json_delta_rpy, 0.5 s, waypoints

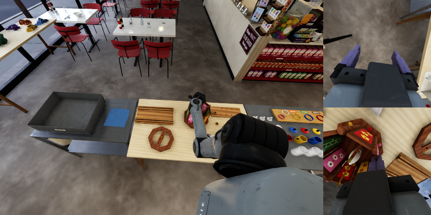R 171 -659 171, 0 0 -100, 45 89 0, 5. L 277 168 290, 18 0 -98, 0 -100 0, 94. Base. Head -66 55. Camera 190 -66 1021, 24 -53 -82, -91 -41 0

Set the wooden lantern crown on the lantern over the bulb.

{"right": {"position": {"x": -0.4, "y": 1.3, "z": -3.0}, "rotation": {"roll": -0.2, "pitch": -0.1, "yaw": 0.0}, "grip": 0.34}, "left": {"position": {"x": -0.1, "y": 0.5, "z": 0.2}}, "base": {"forward": 0.1, "left": 0.0, "turn_left": 0.0}}
